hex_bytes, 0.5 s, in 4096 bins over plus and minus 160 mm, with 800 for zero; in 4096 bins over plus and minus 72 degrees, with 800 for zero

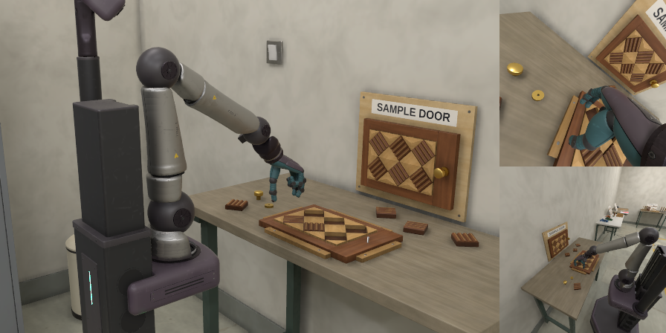R 104 506 1584, 1 100 0, 81 -1 58, 67, tips 15 6 124, 24 88 125, 6 88 126, -10 40 66, -21 39 59. Base. Camera 1377, 0 26 97, 100 0 0

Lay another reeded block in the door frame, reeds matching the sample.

AE35FF80C80B7F3A504B3800800800800800800800800800800800800800800800800800800
